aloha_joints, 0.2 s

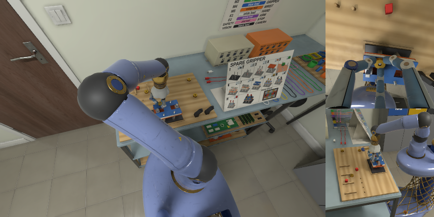R joints -63 45 -76 123 53 59 69, 431 29 108, 0 0 -100, -37 -93 0, 19, tips 0 -17 146, 16 7 146, -14 10 146. Torso joints 517. Base. Head -15 57. Camera 7 132 728, 52 -14 -84, -27 -96 0
[-1.103, 0.780, -1.327, 2.139, 0.934, 1.022, 1.199, 0.13, 0.000, -0.017, 0.146, 0.016, 0.007, 0.146, -0.014, 0.010, 0.146, 0.517, 0.000, 0.000, 0.000, -0.269, 0.999]

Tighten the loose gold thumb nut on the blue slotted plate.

[-1.108, 0.793, -1.339, 2.140, 0.945, 1.033, 1.267, 0.03, 0.000, -0.005, 0.140, -0.003, 0.002, 0.136, -0.002, -0.007, 0.136, 0.517, 0.000, 0.000, 0.000, -0.269, 0.999]
